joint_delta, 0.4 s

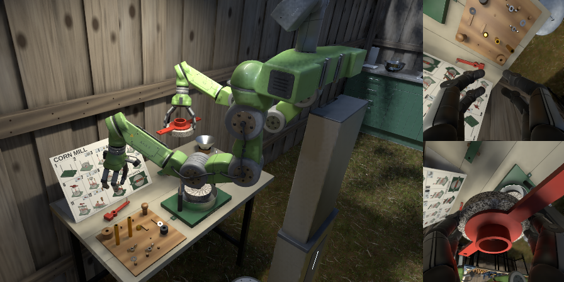R joints -13 33 62 14 130 158 -89, 575 -7 346, -21 25 -95, -76 -64 0, 103, tips 19 -60 148, 18 59 147, -18 65 147, -18 -69 147. L joints 25 -6 66 58 54 -141 -31, 507 398 246, 12 7 -99, -50 87 0, 30, tips 19 23 147, 18 -23 147, -18 -23 147, -18 23 146. Torso joints 814. Base. Camera -340 882 932, 56 -69 -46, -75 -66 7

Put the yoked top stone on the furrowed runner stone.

R502514486497504499500485t498527500i502453495m502452499r502556499 L498508493496496504499501t500500500i500500500m500500500r500500500 B398514499
